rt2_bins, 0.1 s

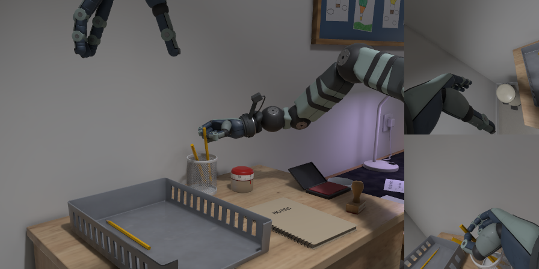R 513 -545 157, 59 76 -28, 79 -61 0, 0, tips 15 28 91, 16 45 92, 5 38 54, -8 35 48. L 561 -2 377, 0 0 -100, -100 0 0, 81, tips 13 10 103, 18 -89 104, 3 -89 105, -11 -90 102. Camera 445 464 372, 7 -98 -20, -100 -7 0

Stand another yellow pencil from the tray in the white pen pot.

0 126 127 130 122 128 132 248 128 128 128 128 130 128 128 128 128 128 128 128 128 128 128 128 128 128 0 128 128 128 128 128 128 128 128 128 128 128 128
